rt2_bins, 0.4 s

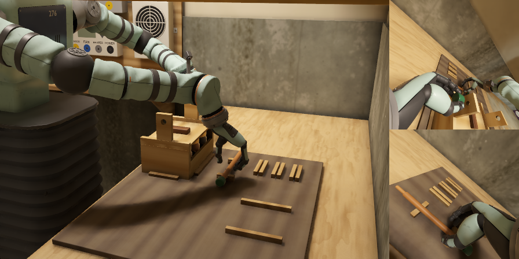R 617 -6 852, -21 15 -97, 98 0 -21, 30, tips 12 18 104, 20 61 105, 5 61 105. L 464 179 958, 7 -100 -5, -90 -8 42, 14, tips 13 -26 104, 21 -52 105, 5 -53 105. Base. Camera 863 -923 1272, -33 89 -33, 94 34 0

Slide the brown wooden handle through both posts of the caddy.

0 128 128 122 127 128 126 177 128 131 128 127 126 128 128 125 128 128 128 128 128 128 128 254 128 128 128 128 128 128 128 128 128 128 128 128
